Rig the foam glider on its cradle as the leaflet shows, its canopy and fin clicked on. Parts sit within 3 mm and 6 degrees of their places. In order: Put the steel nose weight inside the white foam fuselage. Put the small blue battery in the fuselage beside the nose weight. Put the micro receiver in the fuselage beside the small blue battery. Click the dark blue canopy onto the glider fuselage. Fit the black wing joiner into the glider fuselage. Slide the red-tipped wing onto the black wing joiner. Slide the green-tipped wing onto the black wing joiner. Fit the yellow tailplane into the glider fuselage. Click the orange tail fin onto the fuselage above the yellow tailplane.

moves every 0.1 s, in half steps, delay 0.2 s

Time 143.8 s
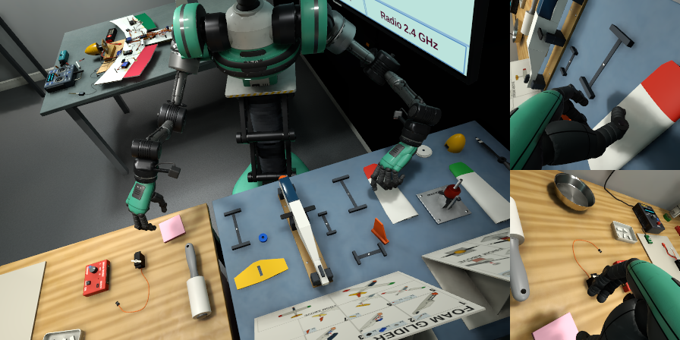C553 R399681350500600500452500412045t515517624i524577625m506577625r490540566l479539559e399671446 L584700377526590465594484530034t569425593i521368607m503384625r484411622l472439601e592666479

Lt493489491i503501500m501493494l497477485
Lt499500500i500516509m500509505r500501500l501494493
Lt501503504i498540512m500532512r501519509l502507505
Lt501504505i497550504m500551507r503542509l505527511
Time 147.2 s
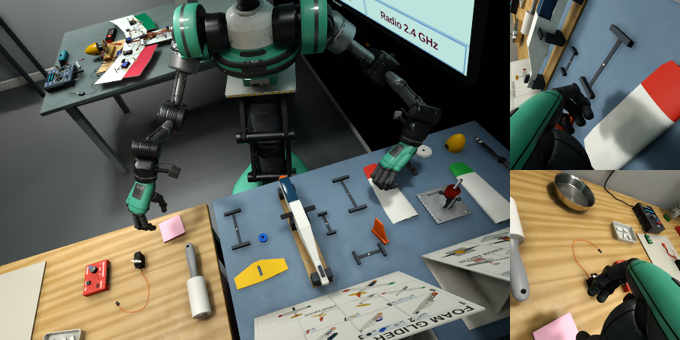C553 R399681350500600500452500412045t515517624i524577625m506577625r490540566l479539559e399671446 L584700377526590465594484530085t516518621i523419605m504416612r487421606l469432592e592666479

L474556475498498502500
L479556478498498502500
L487546486
L493532493
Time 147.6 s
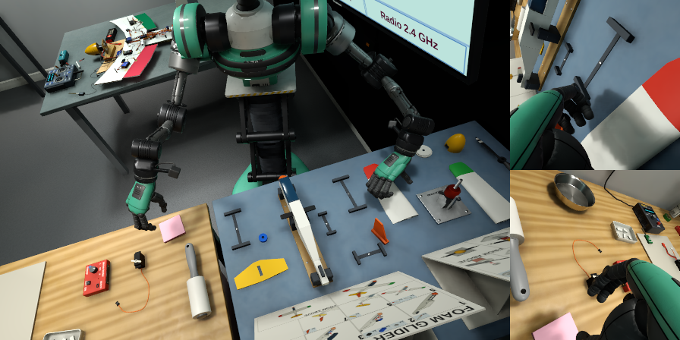C553 R399681350500600500452500412045t515517624i524577625m506577625r490540566l479539559e399671446 L580709373526590465594485531085t516518621i523419605m504416612r487421606l469432591e589670476

L498516500
L500506500
hold
hold
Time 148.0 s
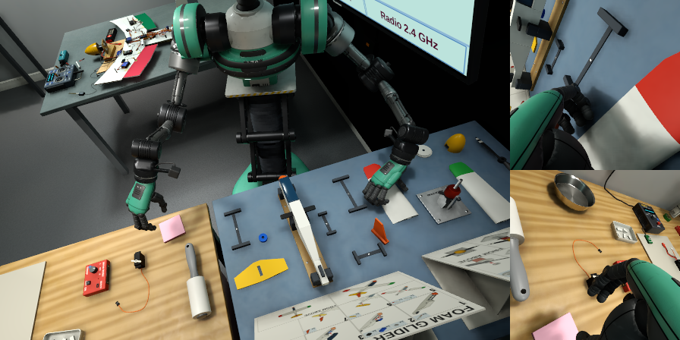C553 R399681350500600500452500412045t515517624i524577625m506577625r490540566l479539559e399671446 L579714372526590465594485531085t516518621i523419605m504416612r487421606l469432591e587671475

hold
L500504500
L498508500502498498500
L498508500
hold
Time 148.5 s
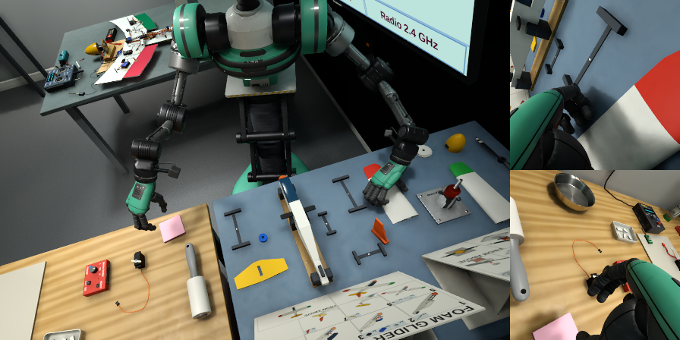C553 R399681350500600500452500412045t515517624i524577625m506577625r490540566l479539559e399671446 L579715372526590465594485531085t516518621i523420605m504416612r487421606l469432591e587671475

hold
Lt498491503
Lt497487504
Lt497488503
R500500500 Lt499493501
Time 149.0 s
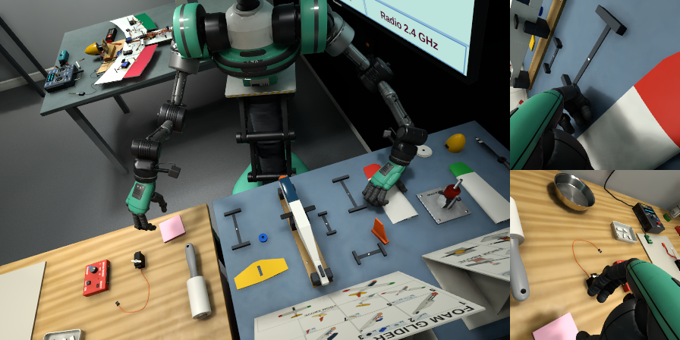C553 R399681350500600500452500412045t515517624i524577625m506577625r490540566l479539559e399671446 L579715372527590466594485532078t514512623i523420604m504416612r487421606l469432591e587671475

Lt499495500
Lt500493501
Lt500488501
Lt502483502
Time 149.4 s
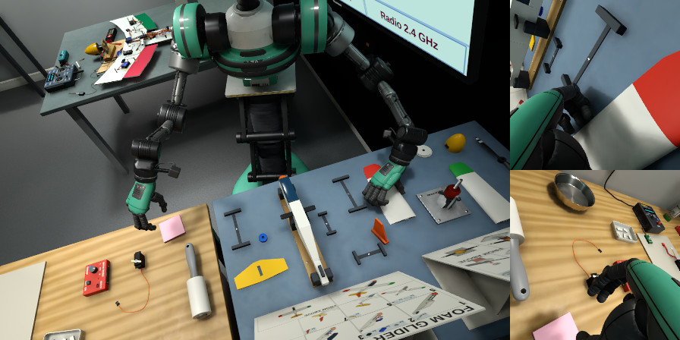C553 R399681350500600500452500412045t515517624i524577625m506577625r490540566l479539559e399671447 L579715372527590466594485532073t512506624i523420604m504416612r487421606l469432591e587671475

Lt502483502
Lt503483501
Lt504483501
Lt505484501i500502500
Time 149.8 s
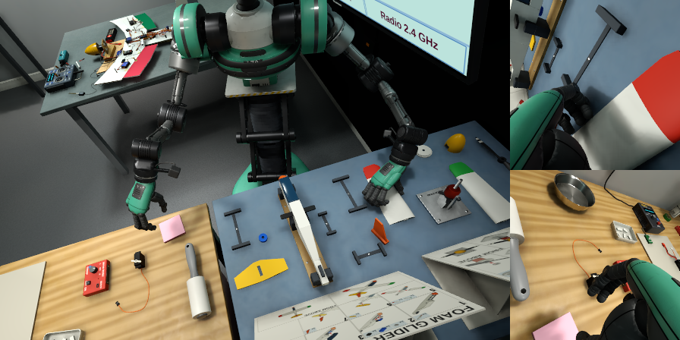C553 R399681350500600500452500412045t515517624i524577625m506577625r490540566l479539559e399671447 L579714372527590466594484532069t512500625i523418605m504415612r487421606l469432591e587671475

Lt505486501m500502499
L498496500
L498482502
L500468502t502488501
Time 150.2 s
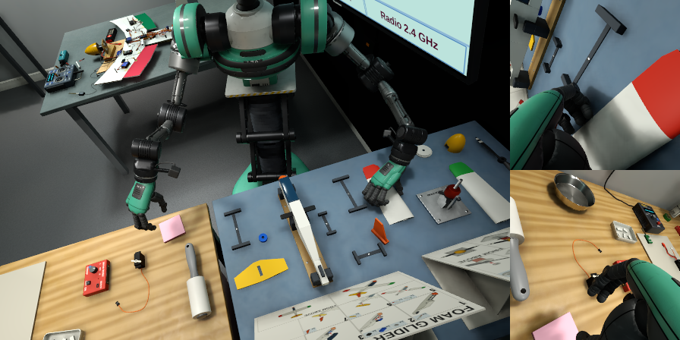C553 R399681350500600500452500412045t515517624i524577625m506577625r490540566l479539559e399671447 L579714372527590466593484532066t513497625i523417605m504415611r487421606l469432591e587671475

L502460500
L500466500t498489500i500505499
L500480500t499488500
hold
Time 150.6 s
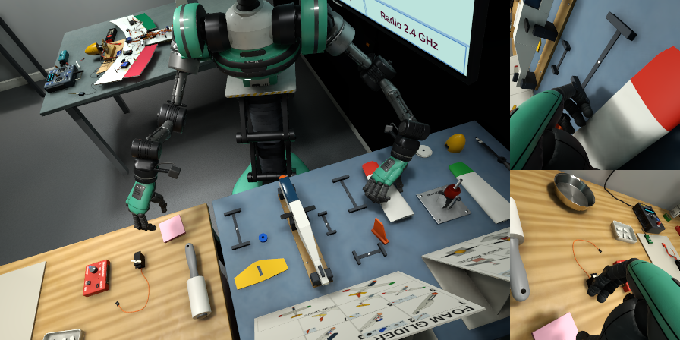C553 R399681350500600500452500412045t515517624i524577625m506577625r490540566l479539559e399671446 L579708372527590466594484532062t514493626i523416606m504416611r487421606l469432591e589669475

Lt503488500
hold
L498498500
L498486500
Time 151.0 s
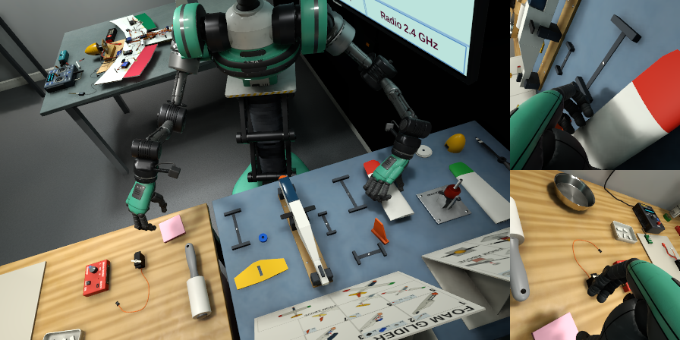C553 R399681350500600500452500412045t515517624i524577625m506577625r490540566l479539559e399671446 L579707372527590466594484532060t514491626i524416605m504416611r487421606l469432591e589669475

L500470502
L500454502e505494493
L498444500500498500500
L491432498
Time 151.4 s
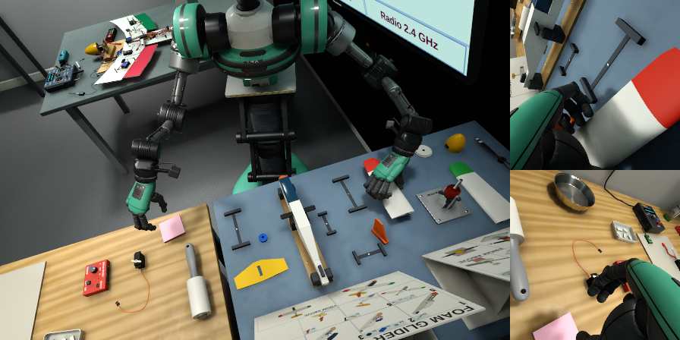C553 R399681350500600500452500412045t515517624i524577625m506577625r490540566l479539559e399671446 L579702372527590466594484532058t514490626i524416605m504416611r487421606l469432591e590668474

L481424498500496500500
L460426494500496500500
L441436490500494500500
L421456486502494500500
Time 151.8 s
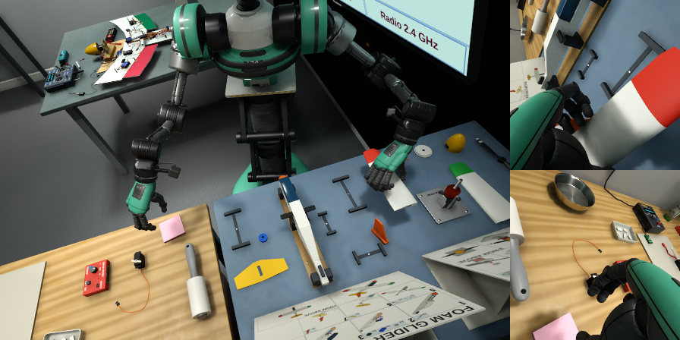C553 R399681350500600500452500412045t515517624i524577625m506577625r490540566l479539559e399671446 L575688371528590466593484534057t514489626i524416605m504416611r487421606l469432591e591665471

L408476482500494500500
L402490481500494500500
L402496481500492502500
L403498483500492502500e458520456
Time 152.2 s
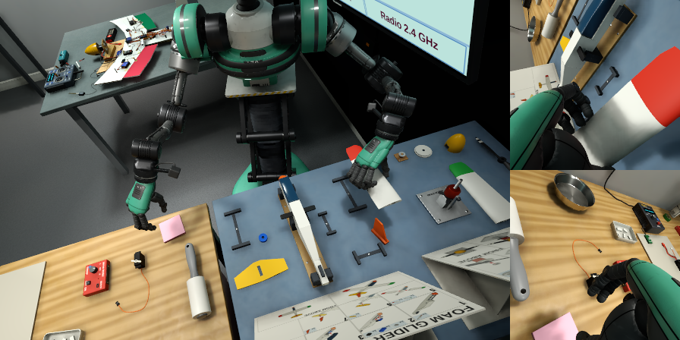C553 R399681350500600500452500412045t515517624i524577625m506577625r490540566l479539559e399671446 L558682368529590468591484538057t514488626i523416605m504416611r487421606l469432591e588665463

L403500483498492500500
L403500483498492500500
L402500481500492500500
L402498481500492500500
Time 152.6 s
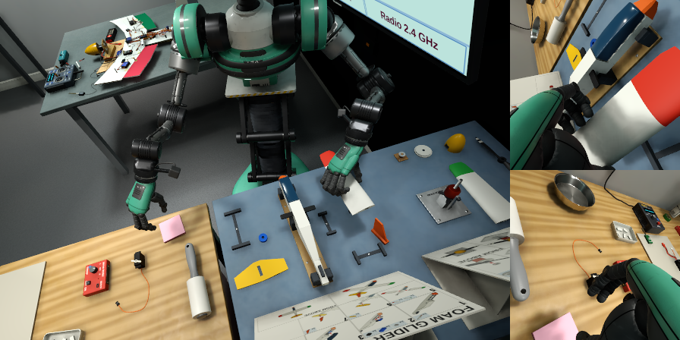C553 R399681350500600500452500412045t515517624i524577625m506577625r490540566l479539559e399671446 L538682365531590470589484543056t514488626i523417605m504416611r487421606l469432591e579669454

L405500483500492500500
L405500483498492500500
L403498483498492502500
L402498481500492502500
